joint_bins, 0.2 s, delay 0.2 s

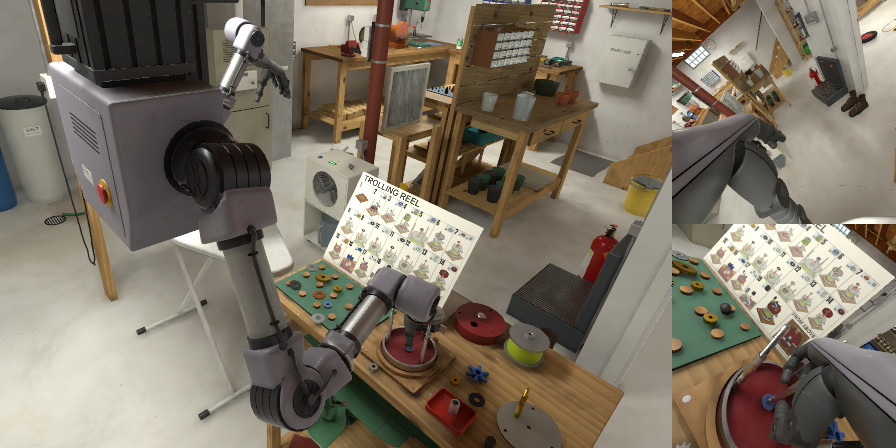R joints -11 33 116 36 -65 -7, 421 -367 56, -2 -2 -100, 94 34 -3, 13, tips 15 27 108, 23 65 110, 5 45 64, -12 42 57, -28 39 52. L joints 53 27 97 28 -112 3, 592 425 415, 0 0 -100, -100 0 0, 96, tips 15 12 123, 26 -105 124, 5 -106 125, -16 -106 122, -40 -102 103. Torso joints 803. Base. Camera -272 -761 805, 62 60 -51, 73 -68 7

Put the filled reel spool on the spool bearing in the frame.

128 142 142 134 121 143 34 128 128 128 128 128 128 128 128 128 128 128 128 128 128 128 128 128 128 128 128 128 255 128 128 128 128 128 128 128 128 128 128 128 128 128 128 128 128 128 128 128
